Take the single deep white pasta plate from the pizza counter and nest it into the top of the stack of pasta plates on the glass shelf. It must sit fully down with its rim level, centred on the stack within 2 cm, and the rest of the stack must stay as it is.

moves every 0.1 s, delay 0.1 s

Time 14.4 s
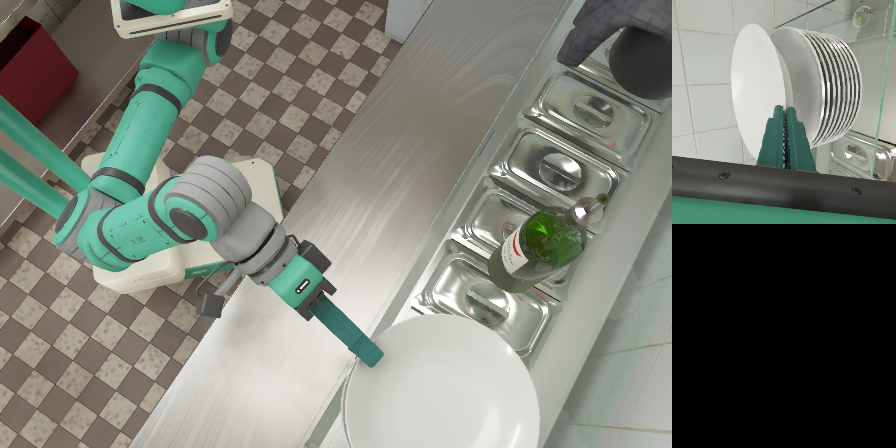C573 R510686264565553445465585540003e403722316

hold
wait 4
R499506500501500502500
R497514500504500505500
R498514500504500504500
R498511500
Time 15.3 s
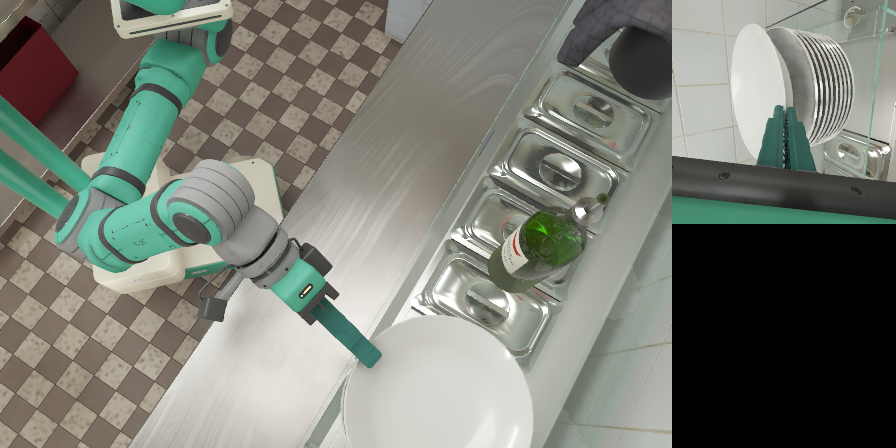C573 R509689264562559448460581544003e404721316

R499506500500500499500
hold
hold
hold
R501498500500500500510
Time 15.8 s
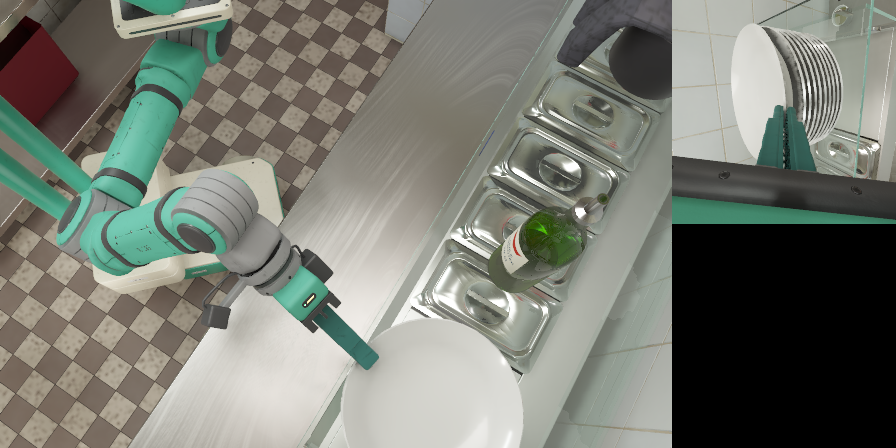C573 R508693263560562449458578546003e404722316

R501498500500500500507
R501499500
R500499499
R497496503e495497502
R493492506
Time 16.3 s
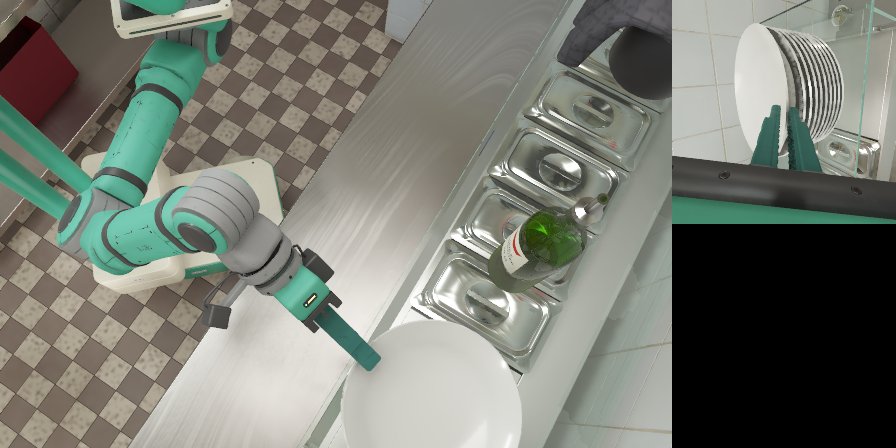C573 R509692263560562450458578546010e405721316

R491490507
R491490508499500500508
R487486512500500501500
R483483515502500503524
R478481519504499507500
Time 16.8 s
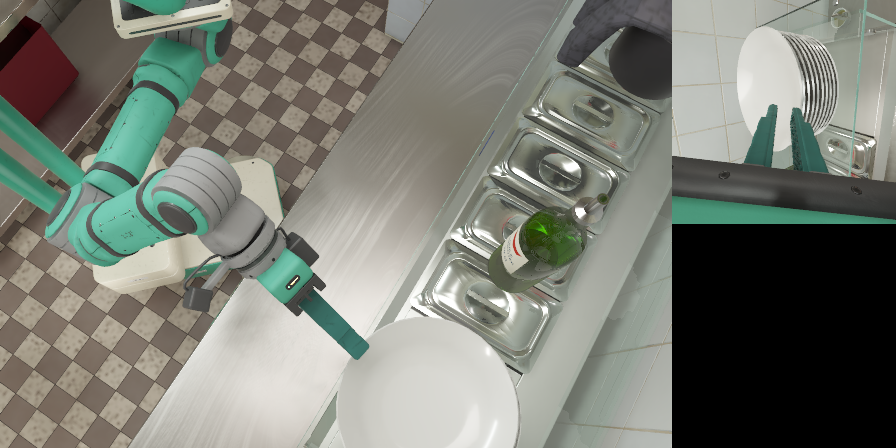C573 R503687268560562449458578546018e401717318

R475482523507499511525e496461512
R475484524508499513500e492451518
R477486522508499513512e494453520
R481489518507499511500
R487492513505500508500
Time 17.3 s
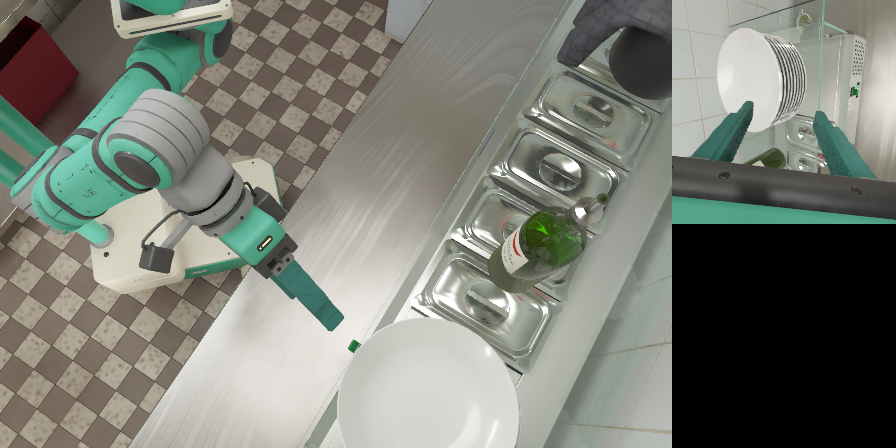C573 R490677280547578458444563554080e398697325

R493496506
hold
R500500500500500501500
hold
hold
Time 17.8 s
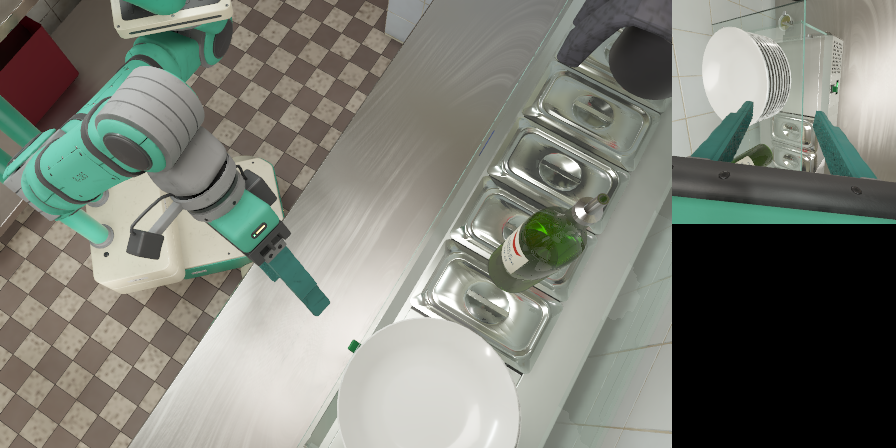C573 R487675283541583462439556556080e399691327

hold
hold
hold
hold
hold
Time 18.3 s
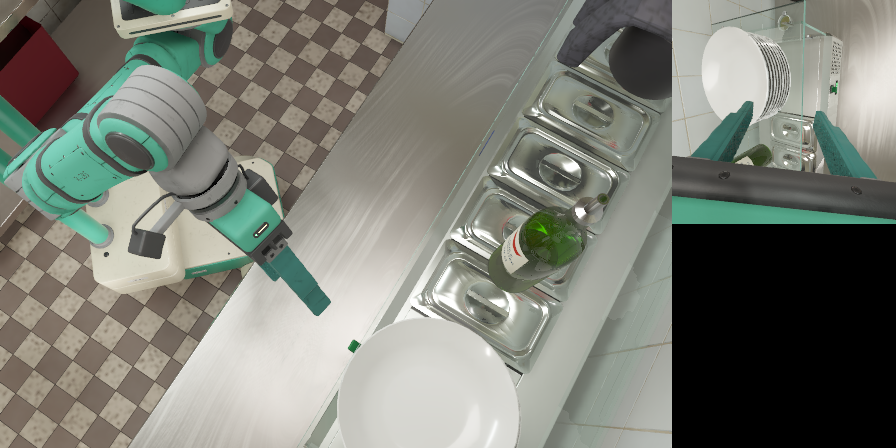C573 R487675283541583462439556556080e399691327

hold
hold
hold
hold
hold
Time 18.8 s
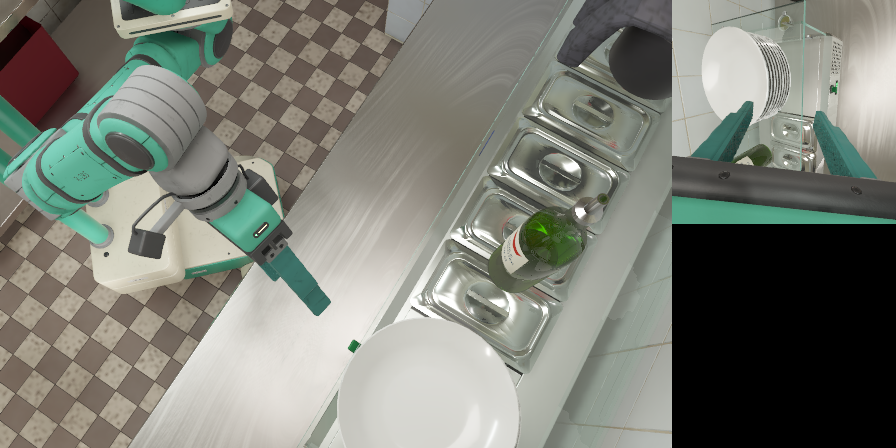C573 R487675283541583462439556556080e399691327

done
